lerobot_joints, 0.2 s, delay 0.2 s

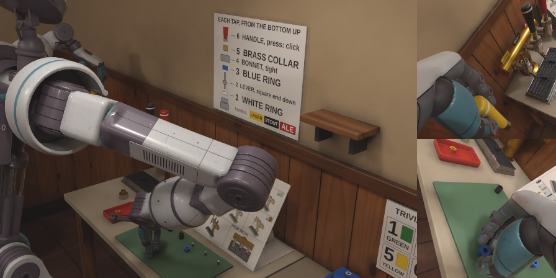R joints 79 64 -131 138 -12 -49 81, 304 -165 29, 0 0 -100, 80 60 0, 18, tips 21 37 154, 34 76 155, 9 75 155. L joints 27 70 8 101 93 -84 -31, 574 544 408, 0 1 -100, -73 68 0, 20, tips 22 -34 153, 34 -75 155, 9 -74 154. Torso joints 543. Camera -506 -1230 947, 66 65 -37, 70 -71 0
{"right_j1.pos": 79.1, "right_j2.pos": 64.2, "right_j3.pos": -131.1, "right_j4.pos": 137.7, "right_j5.pos": -11.5, "right_j6.pos": -48.6, "right_j7.pos": 81.2, "right_grip.pos": 15, "right_thumb_x.pos": 21.3, "right_thumb_y.pos": 37.3, "right_thumb_z.pos": 153.6, "right_index_x.pos": 33.5, "right_index_y.pos": 76.4, "right_index_z.pos": 154.5, "right_middle_x.pos": 9.0, "right_middle_y.pos": 75.4, "right_middle_z.pos": 154.8, "left_j1.pos": 27.0, "left_j2.pos": 70.2, "left_j3.pos": 7.9, "left_j4.pos": 101.2, "left_j5.pos": 93.4, "left_j6.pos": -83.6, "left_j7.pos": -30.9, "left_grip.pos": 17, "left_thumb_x.pos": 21.7, "left_thumb_y.pos": -34.3, "left_thumb_z.pos": 153.2, "left_index_x.pos": 34.2, "left_index_y.pos": -74.7, "left_index_z.pos": 154.7, "left_middle_x.pos": 9.0, "left_middle_y.pos": -74.4, "left_middle_z.pos": 154.2, "t1.pos": 542.6}

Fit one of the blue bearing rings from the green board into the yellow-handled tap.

{"right_j1.pos": 78.8, "right_j2.pos": 64.2, "right_j3.pos": -130.9, "right_j4.pos": 137.6, "right_j5.pos": -11.9, "right_j6.pos": -48.5, "right_j7.pos": 81.4, "right_grip.pos": 0, "right_thumb_x.pos": 21.0, "right_thumb_y.pos": 45.2, "right_thumb_z.pos": 152.9, "right_index_x.pos": 33.6, "right_index_y.pos": 68.8, "right_index_z.pos": 154.6, "right_middle_x.pos": 9.0, "right_middle_y.pos": 68.4, "right_middle_z.pos": 154.8, "left_j1.pos": 27.2, "left_j2.pos": 70.2, "left_j3.pos": 7.8, "left_j4.pos": 101.1, "left_j5.pos": 93.4, "left_j6.pos": -83.7, "left_j7.pos": -30.9, "left_grip.pos": 4, "left_thumb_x.pos": 24.5, "left_thumb_y.pos": -56.5, "left_thumb_z.pos": 147.1, "left_index_x.pos": 31.3, "left_index_y.pos": -60.0, "left_index_z.pos": 149.6, "left_middle_x.pos": 8.6, "left_middle_y.pos": -66.2, "left_middle_z.pos": 150.9, "t1.pos": 542.6}
